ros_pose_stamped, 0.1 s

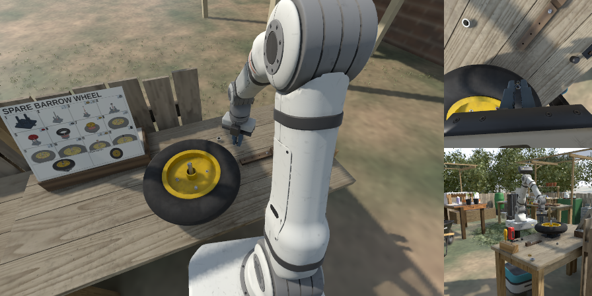R 506 14 199, 1 -1 -100, -53 -85 0, 10. Base. Head -7 49. Camera 1 140 757, 65 -8 -75, -13 -99 0
pose: {position: {x: 0.5060, y: 0.0139, z: 0.1992}, orientation: {x: 0.961, y: -0.277, z: 0.004, w: 0.003}}
gripper: {position: 0.0099}
base: {forward: 0.0000, left: 0.0000, turn_left: 0.000}
head: {pan: -0.128, tilt: 0.854}

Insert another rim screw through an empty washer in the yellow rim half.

pose: {position: {x: 0.4809, y: 0.0685, z: 0.2050}, orientation: {x: 0.961, y: -0.276, z: 0.002, w: 0.001}}
gripper: {position: 0.0073}
base: {forward: -0.0001, left: 0.0000, turn_left: 0.000}
